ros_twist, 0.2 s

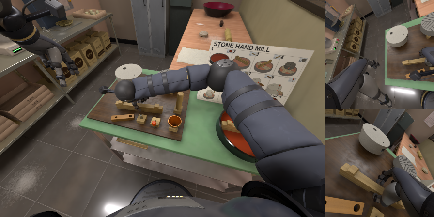R 538 67 55, 0 0 -100, 96 -27 0, 32, tips 15 23 124, 24 69 125, 6 70 125, -10 40 66, -21 39 60. L 501 271 276, -26 -4 -97, -95 -16 26, 96, tips 15 12 123, 23 -106 124, 6 -106 125, -10 -40 66, -21 -39 60. Base. Head -7 52. Camera 125 -9 528, 62 -7 -78, -12 -99 0

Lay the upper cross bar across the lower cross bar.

right_twist: {linear: {x: 0.000, y: 0.000, z: 0.000}, angular: {x: 0.00, y: 0.00, z: 0.00}}
right_gripper: {position: 0.025}
right_thumb: {thumb_x: 0.000, thumb_y: 0.011, thumb_z: 0.000}
right_index: {index_x: 0.000, index_y: -0.014, index_z: 0.000}
right_middle: {middle_x: 0.000, middle_y: -0.010, middle_z: 0.000}
right_ring: {ring_x: 0.000, ring_y: 0.000, ring_z: 0.000}
right_little: {little_x: 0.000, little_y: 0.000, little_z: 0.000}
left_twist: {linear: {x: 0.000, y: 0.000, z: 0.000}, angular: {x: 0.00, y: 0.00, z: 0.00}}
left_gripper: {position: 0.096}
left_thumb: {thumb_x: 0.000, thumb_y: 0.000, thumb_z: 0.000}
left_index: {index_x: 0.000, index_y: 0.000, index_z: 0.000}
left_middle: {middle_x: 0.000, middle_y: 0.000, middle_z: 0.000}
left_ring: {ring_x: 0.000, ring_y: 0.000, ring_z: 0.000}
left_little: {little_x: 0.000, little_y: 0.000, little_z: 0.000}
cmd_vel: {linear: {x: 0.000, y: 0.000}, angular: {z: 0.00}}
head: {pan: 0.00, tilt: 0.00}
